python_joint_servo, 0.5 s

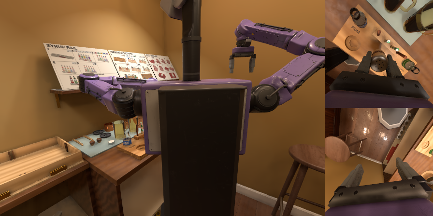R joints 163 59 56 101 13 -152 103, 378 -313 424, 0 0 -100, 0 100 0, 94. L joints 121 59 66 131 -44 -115 13, 381 231 158, 1 22 -98, 100 -4 0, 42. Torso joints 755. Base. Camera -479 62 428, 97 8 -23, 7 -100 -4
right.servo_j([2.849, 1.038, 0.971, 1.764, 0.231, -2.661, 1.801])
right.gripper.move(0.094)
left.servo_j([2.106, 1.035, 1.153, 2.279, -0.762, -2.008, 0.235])
left.gripper.move(0.042)
torso.move(0.755)
base.move(0.000, 0.000, 0.000)

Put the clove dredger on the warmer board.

right.servo_j([2.851, 1.038, 0.971, 1.764, 0.233, -2.661, 1.802])
left.servo_j([1.907, 0.843, 1.110, 2.286, -1.018, -1.783, 0.402])
left.gripper.move(0.029)
